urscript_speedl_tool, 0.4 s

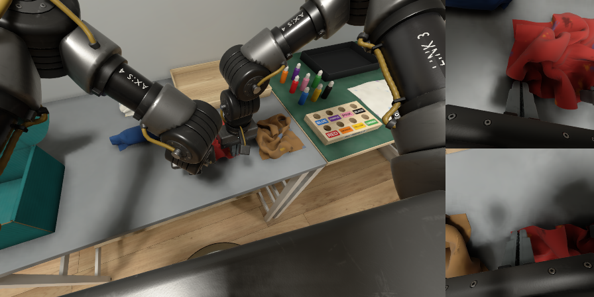R 39 500 337, 0 100 0, -93 0 -38, 2. L -83 497 303, -7 89 45, 99 0 16, 2. Base. Head -14 55. Camera 514, 0 82 57, 100 0 0

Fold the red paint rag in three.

speedl(in_tool([0.000, -0.004, 0.000, 0.00, 0.00, 0.00]), a=5) # right
rq_move(245) # right
speedl(in_tool([-0.002, 0.004, -0.001, 0.00, 0.01, 0.00]), a=5) # left
rq_move(243) # left
set_base([0.000, 0.000, 0.000])
set_head([0.00, 0.00])
